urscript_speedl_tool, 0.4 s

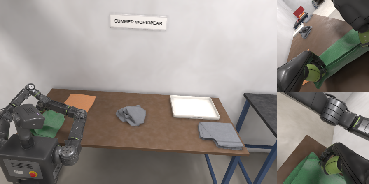R -752 1061 1218, 0 100 1, -99 0 11, 0, tips 18 45 122, 21 61 126, 4 58 125, -13 54 122, -27 55 109. L -732 1062 1401, 2 100 2, -99 2 11, 0, tips 18 -47 122, 19 -62 126, 3 -55 124, -12 -52 122, -28 -55 109. Base. Camera 1154, 2 52 85, 100 -5 0

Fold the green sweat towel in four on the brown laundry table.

speedl(in_tool([0.000, 0.063, 0.067, 0.00, 0.00, 0.00]), a=5) # right
rq_move(255) # right
set_thumb([0.000, 0.000, 0.000]) # right
set_index([0.000, 0.000, 0.000]) # right
set_middle([0.000, 0.000, 0.000]) # right
set_ring([0.000, 0.000, 0.000]) # right
set_little([0.000, 0.000, 0.000]) # right
speedl(in_tool([0.001, 0.068, 0.066, -0.01, 0.04, -0.01]), a=5) # left
rq_move(255) # left
set_thumb([0.000, 0.000, 0.000]) # left
set_index([0.000, 0.000, 0.000]) # left
set_middle([0.000, 0.000, 0.000]) # left
set_ring([0.000, 0.000, 0.000]) # left
set_little([0.000, 0.000, 0.000]) # left
set_base([0.000, 0.000, 0.000])
